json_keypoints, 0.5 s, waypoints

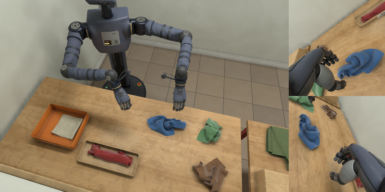R 601 70 202, 0 0 -100, 88 48 0, 33, tips 15 23 124, 21 70 125, 4 70 125, -12 71 122, -27 73 109. L 639 379 203, 0 0 -100, -98 19 0, 60, tips 15 -10 124, 21 -84 126, 4 -84 126, -12 -85 122, -27 -87 109. Base. Camera 1195 131 1219, -53 5 -85, 11 99 -1
{"right": {"points": [601.0, 69.1, 322.3, 578.1, 57.0, 202.2, 624.1, 82.3, 202.4], "thumb": [15.0, 22.9, 124.4], "index": [21.1, 70.4, 124.9], "middle": [4.2, 70.4, 125.4], "ring": [-12.5, 71.0, 121.6], "little": [-27.4, 72.9, 109.0]}, "left": {"points": [639.2, 379.3, 322.7, 600.0, 387.1, 202.7, 678.1, 371.8, 202.6], "thumb": [15.1, -9.6, 124.5], "index": [21.0, -84.1, 125.8], "middle": [4.0, -84.1, 125.7], "ring": [-12.4, -84.7, 121.7], "little": [-27.5, -87.4, 109.3]}, "base": [0.0, 0.0, 0.000]}

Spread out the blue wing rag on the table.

{"right": {"points": [601.1, 69.1, 322.2, 577.9, 56.7, 202.1, 624.6, 82.4, 202.3], "thumb": [14.8, 23.0, 124.0], "index": [21.2, 70.8, 125.3], "middle": [4.2, 70.6, 125.5], "ring": [-12.3, 71.1, 121.3], "little": [-27.3, 72.9, 109.0]}, "left": {"points": [639.2, 379.2, 322.6, 600.1, 387.1, 202.6, 678.1, 371.8, 202.6], "thumb": [15.2, -9.9, 124.5], "index": [21.0, -84.3, 125.8], "middle": [4.1, -83.7, 125.7], "ring": [-12.4, -84.4, 121.7]}, "base": [25.9, -0.3, -0.016]}
